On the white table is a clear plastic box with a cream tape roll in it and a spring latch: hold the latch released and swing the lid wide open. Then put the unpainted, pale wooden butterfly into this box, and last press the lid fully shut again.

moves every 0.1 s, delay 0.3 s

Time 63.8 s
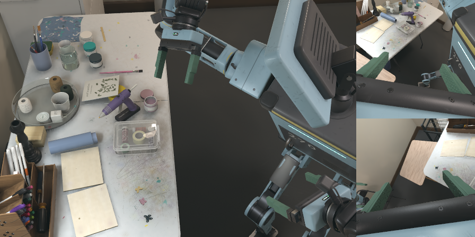C549 R496689446478568431432540561110e495711531 L563707374454552572584500554110e631742321

hold
R500498500 L500498500
R500492501e501493501 L500492500e503490499
R501485501e501486501 L501485501e505481499
R501479501499500501500e502479503 L501479501499500501500e506475500
R501475501e507472507 L500475500e504472500
R501473500e508468509 L500473500e503470500
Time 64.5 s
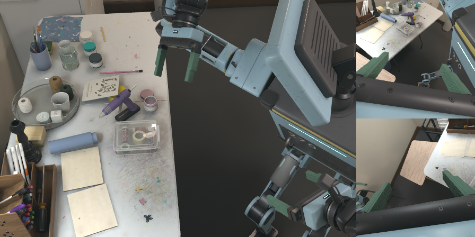C549 R496685446478568430432540561110e496707532 L563703375454552572584500554110e632737321

R501476500e506472506 L501476501e504473501
R500479500e504477504 L501479501e504477502
R500478501e505477505 L500479500e504476503
R500479501e505476506 L500479500499500500500e505476503
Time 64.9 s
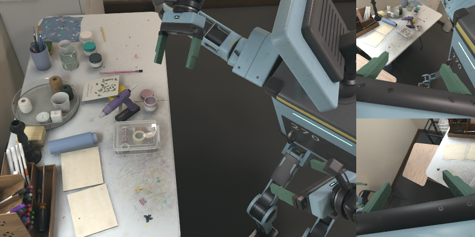C549 R497674446477568430431540561110e499695535 L564692375453552572584501554110e634725321

R501479501e505477506 L500479500e506475504
R500479501e506475506 L500479500e507475505
R500479500e506474507 L500479500e508475505
R500480500e508473509 L500480500e508476506
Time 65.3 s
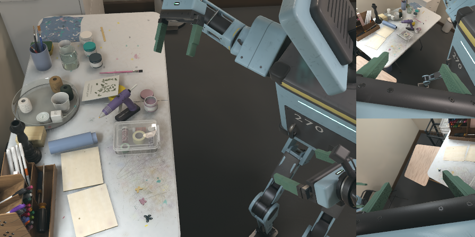C549 R497665447477568430431540561110e501684537 L564683375453553571584502554110e636714323

R500481499e510471511 L500481500e509476507
R499484499e510473510 L500485500e510478508
R498492498e508478509 L499493498501500499500e511484509
R497499497501500499500e505487505 L498501497e507493506
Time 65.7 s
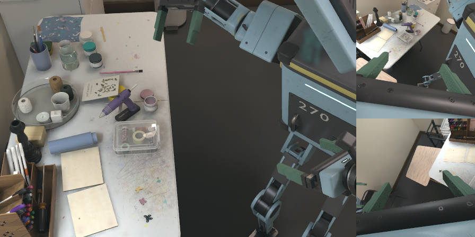C549 R497656446477568430431540561110e505672541 L564673375453552571584502554110e639703325

R498502498e502494501 L498503498501500499500
hold
hold
hold
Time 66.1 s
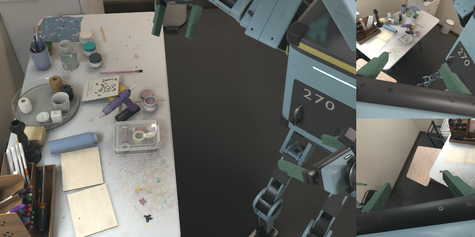C549 R496655445478569431432540561110e507665543 L563673374454552572584499554110e642700328

hold
R501500499
R502501497499499499500
R505503495499497497500
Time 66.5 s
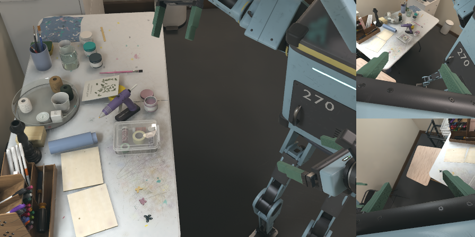C549 R496654446478569431432540561110e507665544 L563672374454552572584500554110e642699328

R508504493498495494500e500500500
R511505490497494492500
R513506488497493491500e499501499
R516507486496491488500e500499499
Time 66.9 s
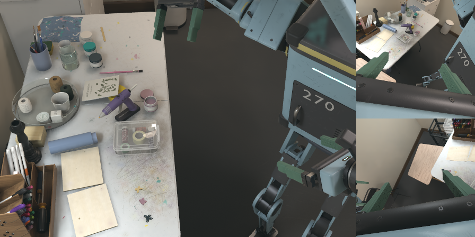C549 R498656443484568429431544558110e507666543 L563672374454552572584500554110e642699328

R517505484494491486500e499502499
R518503484493492484500e498504499
R518503483492492481500e498503498
R517498482490493479500e498503498
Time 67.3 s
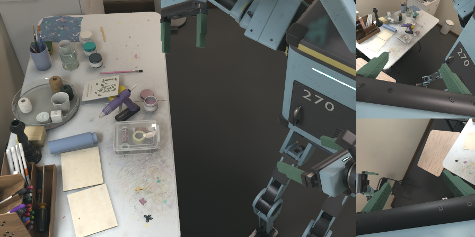C549 R504658438502566425433557548110e507666543 L563672374454552572584500554110e642699328

R514496481490495478500e497504498
R509494481489497476500e498502498
R502492481488500473500e499502499
R494492481488503472500e498505499
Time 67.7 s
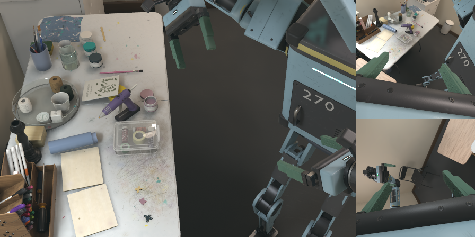C549 R511659431528551419449580532110e506667543 L563672374454552572584500554110e642699328

R485494481489507471500e498504498
R475498481491511471500e498504498
R465505482493515470500e499504500
R457513484495518470500e499504500
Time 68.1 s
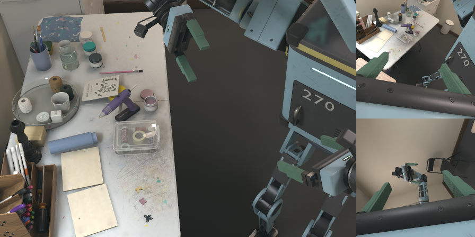C549 R511655422542521412486598517110e505669542 L563672374454552572584500554110e642699328

R450524488498521470500
R445537492502523470500
R444549497506524470500
R446563503510525471500
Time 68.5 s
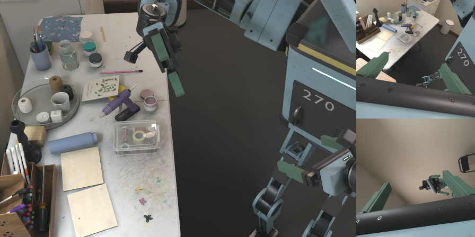C549 R492660414519495402540592503110e504671541 L563672374454552572584500554110e642699328

R452574511514525472500
R461582519517524473500
R470589527519523474500e500503500
R480594536523522475500e500507500
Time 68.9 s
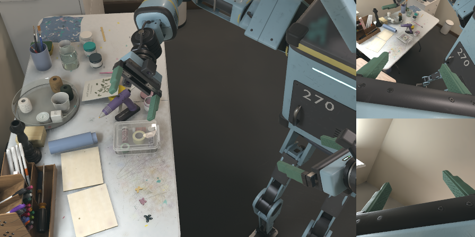C549 R468687415482509402575566493110e504673541 L563672374454552572584500554110e642699328

R489593544527519480500e500506500
R496587551530514486500e501503502
R502574554531509491500e501504501
R507565555531505492500e501504502
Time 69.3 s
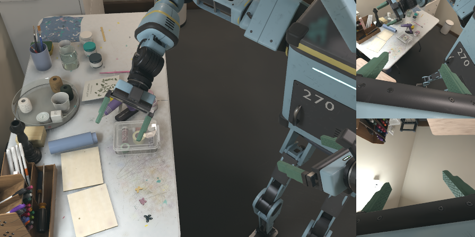C549 R458727429463550421590540483110e504675541 L563672374454552572584500554110e642699328

R512555554528502492500e500502500
R515544551525500491500e501502501
R518540549524500490500
R519533544521499491500
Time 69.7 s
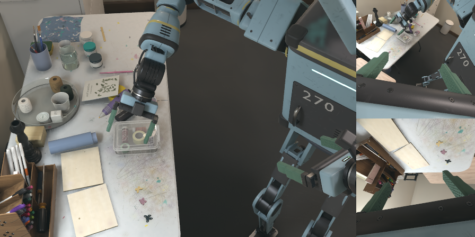C549 R460756453466582455594534491110e504676542 L563672375454552572584500554110e642699328

R519524540518498492500
R519520535516498492500
R516515529513498492500
R513511522510498493500
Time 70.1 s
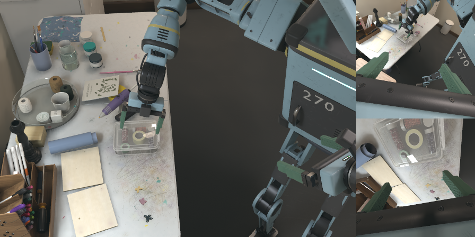C549 R467770471477595480597523500110e504677542 L563672374454552572584500554110e642699328

R509507516507499495500e502504503
R505504509504499498500e502503503
R502501503
hold
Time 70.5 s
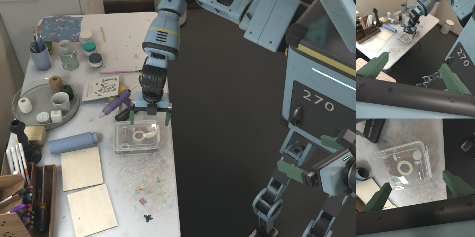C549 R474777483489599498599511507110e505678542 L563672374454552572584500554110e642699328

hold
hold
R499507499500500498460
R498515498500500496460
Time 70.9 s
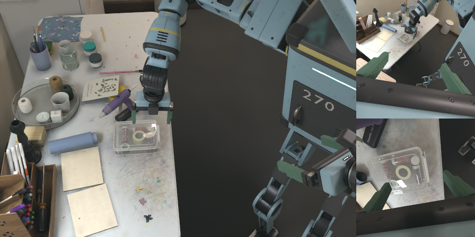C549 R475777484489599499599511508110e505678543 L563672374454552572584500554110e642699328

R497519497500500496462
R496520497501500496500
R497518498501500496500
R498516498500500497500
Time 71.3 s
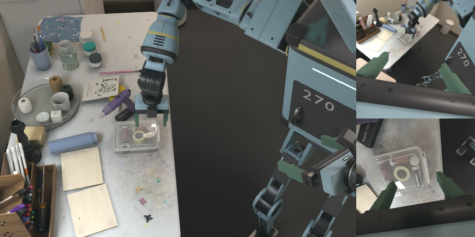C549 R474782483493600499599507508071e503681540 L563672374454552572584500554110e642699328

R499512499500500498500
R500509500500500498500
R500507500
R501506499500500499500
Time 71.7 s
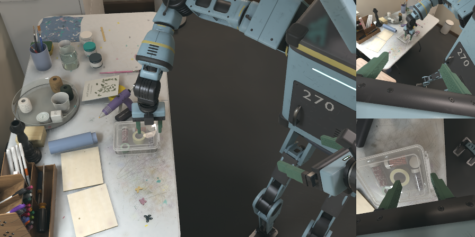C549 R473789482498600500600502508062e501687537 L563672374454552572584500554110e642699328

R509505500
R518505501
R524506502500500500500
R523505503500500501500
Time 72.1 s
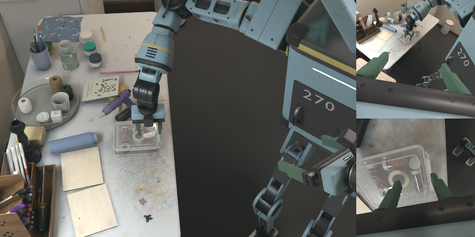C549 R473791482499600500600501508062e500687536 L564672374454552572584500554110e642699328

R516505503501500504500
R508504502500500507500
R509504502500500509500
R512503502500499511500
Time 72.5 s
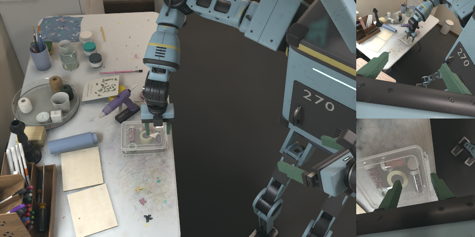C549 R481791483497600499600504507062e501685538 L564672374454552572584500554110e642699328

R510497502499499513500
R501488501499500516500
R492486499499500517500
R487491498498500517500
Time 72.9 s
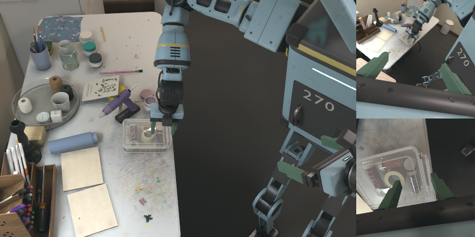C549 R485790483479598498597521508062e503683540 L563672374454552572584500554110e642699328

R491497498498500516500
R500503499499500513500
R506506500499500512500
R510505500499500511500
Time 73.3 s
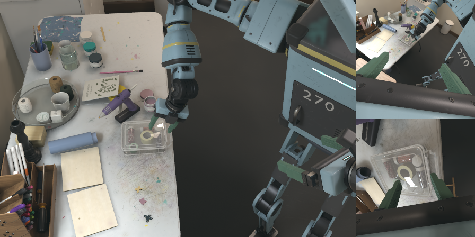C549 R482786483456590497589545507062e503683540 L563672374454552572584500554110e642699328

R508503500499500507500
hold
hold
hold
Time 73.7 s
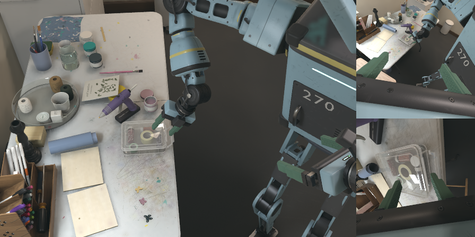C549 R485788483443582496582557506062e502689538 L563672374454552572584500554110e642699328

R498506500500499502500
R496511501500499504500
R493509501500499505500
R490503499500500506500
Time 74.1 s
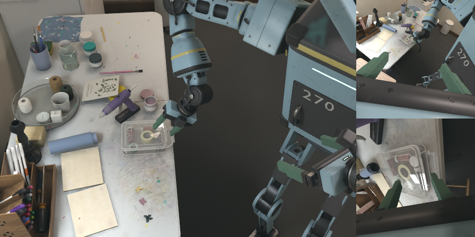C549 R485789483442581495581558506062e502690538 L563672374454552572584500554110e642699328

R493496499500500505500
R497489500500500503500
R499481501
R497473500
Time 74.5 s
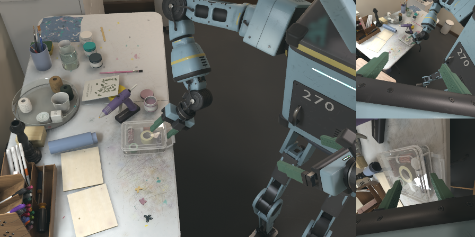C549 R481791483436577495576564506062e502693537 L563672374454552572584500554110e642699328

R493465499
R488460499500500498500
R481459499500500496500
R474461498500500496500
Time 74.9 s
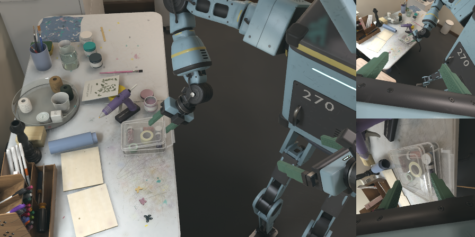C549 R480782483435576495575565507062e502688539 L563672374454552572584500554110e642699328

R467465497501500495500e512478511
R461470497501500493500e509488507
R456475496500500493500
R454481496500500493500
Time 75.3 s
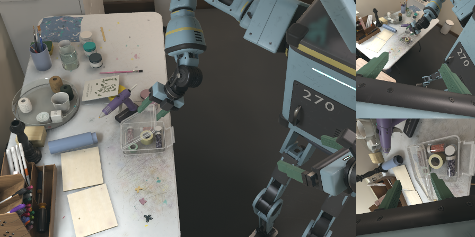C549 R471764482439579495579561507062e507673544 L563672374454552572584500554110e642699328

R453489496501500493500
R451494496501500494500
R452501496501500494500
R453506496500500494500
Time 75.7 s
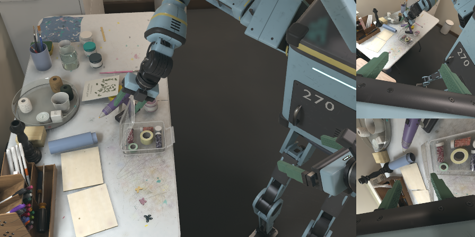C549 R449753480449586496585552507062e507672545 L563672374454552572584500554110e642699328

R460509496500500494500
R469511497501500496500
R478511498501500498500
R485509499501500499500
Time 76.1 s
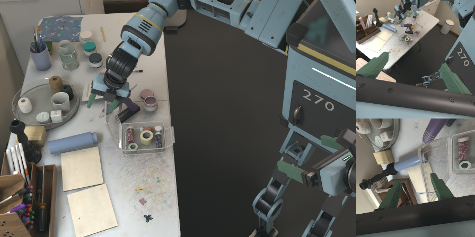C549 R429755479457590496590543507062e500682537 L563672374454552572584500554110e642699328

R492505500
R497501500500500500500
hold
hold
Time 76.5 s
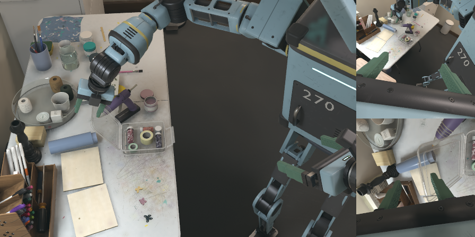C549 R422759478459591497591541508062e497688532 L563672374454552572584500554110e642699328

R511489495500504498482
R522482488499509496500
R530497474498515494500
R536519461497520492500
